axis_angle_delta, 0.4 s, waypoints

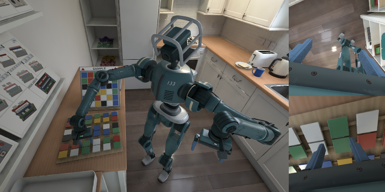R 594 -192 58, -2 0 -100, 87 -50 -2, 57. L 273 397 298, 0 0 -100, 34 -94 0, 110. Base. Camera 722 422 876, -57 -54 -62, -71 70 4

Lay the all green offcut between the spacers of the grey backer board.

right position: 0.2 0.1 -0.3; rotation: -0.02 -0.04 -1.00 0.9
left position: -0.2 0.4 -0.2; rotation: 0.91 -0.01 0.42 0.3
base: 0.0 0.0 0.0
